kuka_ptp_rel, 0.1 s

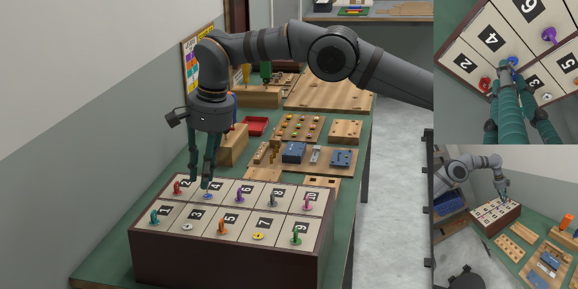R joints -45 47 59 40 -23 83 64, 723 104 184, 18 1 -98, -98 -1 -18, 28. Torso joints 791. Base. Camera 315 1107 755, 31 -85 -41, -95 -32 -6

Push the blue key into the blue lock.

PTP_REL {A1 -0.12, A2 0.11, A3 0.36, A4 -0.01, A5 0.17, A6 -0.44, A7 0.17}
GRIP(24.0)
